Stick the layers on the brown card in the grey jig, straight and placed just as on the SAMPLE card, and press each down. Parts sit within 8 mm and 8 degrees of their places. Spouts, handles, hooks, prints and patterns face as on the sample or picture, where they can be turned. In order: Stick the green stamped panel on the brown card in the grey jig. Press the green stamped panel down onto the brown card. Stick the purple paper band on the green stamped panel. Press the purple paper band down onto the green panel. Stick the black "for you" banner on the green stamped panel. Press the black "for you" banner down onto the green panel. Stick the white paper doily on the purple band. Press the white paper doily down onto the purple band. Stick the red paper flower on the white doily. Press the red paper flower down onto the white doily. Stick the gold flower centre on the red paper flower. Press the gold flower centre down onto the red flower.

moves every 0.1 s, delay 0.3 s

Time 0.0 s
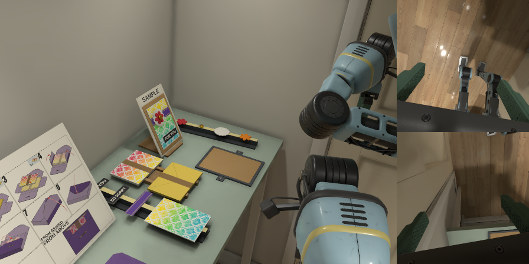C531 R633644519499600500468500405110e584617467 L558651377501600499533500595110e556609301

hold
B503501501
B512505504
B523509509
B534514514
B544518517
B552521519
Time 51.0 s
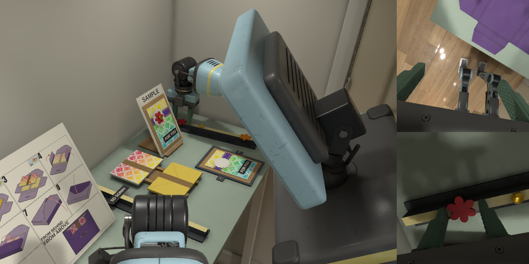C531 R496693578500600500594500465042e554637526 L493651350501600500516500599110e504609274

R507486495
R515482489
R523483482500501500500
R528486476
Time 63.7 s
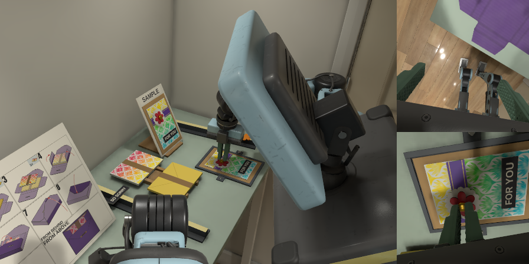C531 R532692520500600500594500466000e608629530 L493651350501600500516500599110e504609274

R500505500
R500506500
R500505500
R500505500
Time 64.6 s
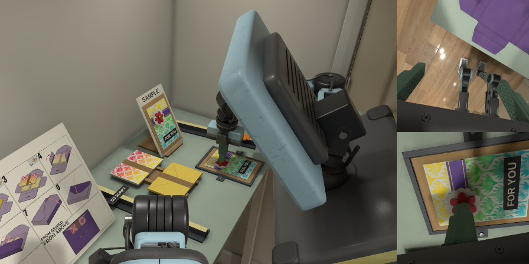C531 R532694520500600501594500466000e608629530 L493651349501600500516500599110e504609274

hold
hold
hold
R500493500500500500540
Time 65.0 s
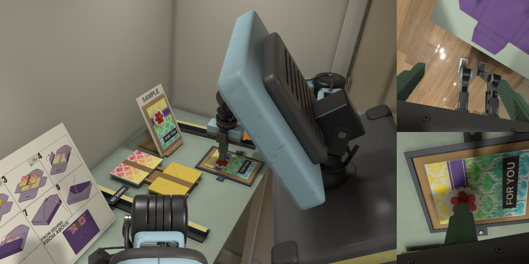C531 R532692520500600500594500466000e608629530 L493651350501600500516500599110e504609274

R500485500500500500540
R500475499500500500540e501503500
R500467499500500500540e500503500
R500464500500500500540e498502501
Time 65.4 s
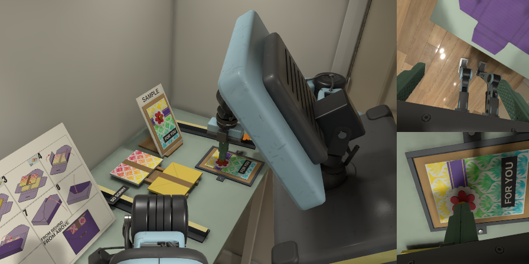C531 R532689520500600500594500466021e609629530 L493651350501600500516500599110e504609274

R500466500500500500540
R499473500499500500540
R500482500499501500532
R500490500
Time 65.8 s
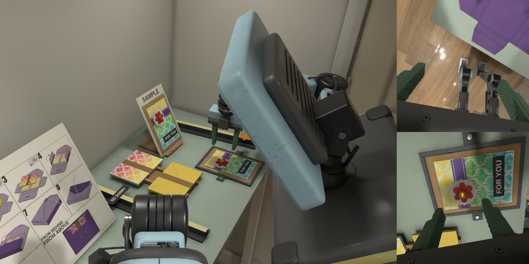C531 R532675520500600501594500466071e608630530 L493651350501600500516500599110e504609274

hold
hold
hold
hold
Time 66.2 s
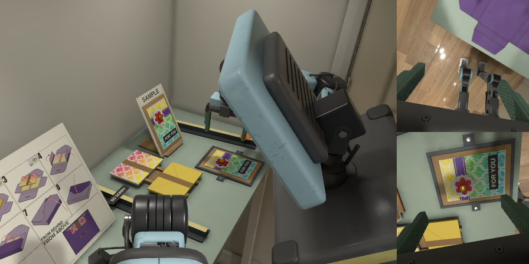C531 R532668520500600500594500465110e607630530 L493651350501600500516500599110e504609274

hold
hold
hold
hold
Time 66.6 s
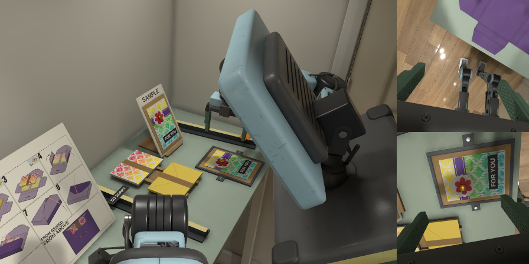C531 R532669520500600500594500465110e607630530 L493651350501600500516500599110e504609274

hold
hold
hold
hold
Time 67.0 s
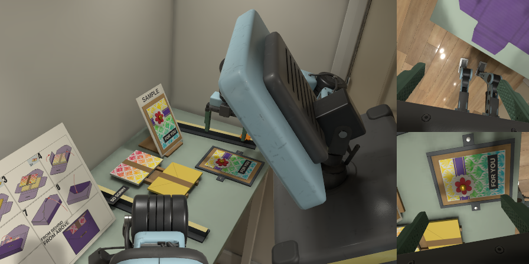C531 R532669520500600500594500465110e607630530 L493651350501600500516500599110e504609274

done
